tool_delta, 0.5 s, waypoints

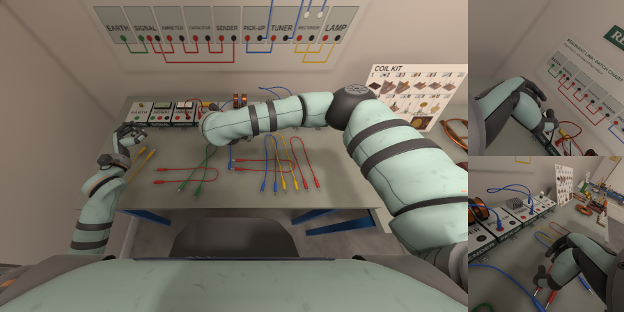R 20 460 339, -19 91 37, 98 14 16, 12, tips 14 22 90, 15 56 91, 5 37 63. L -290 378 329, 65 0 76, 76 0 -65, 11, tips 15 -23 90, 14 -57 91, 5 -37 62. Base. Head 0 55. Camera 577, 0 87 50, 100 0 0

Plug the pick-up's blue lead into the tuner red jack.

R439466539478456529499t501500500i500500500m500500501 L500500500500500500501t500500500i499499500m500500499 B500500500 E500499
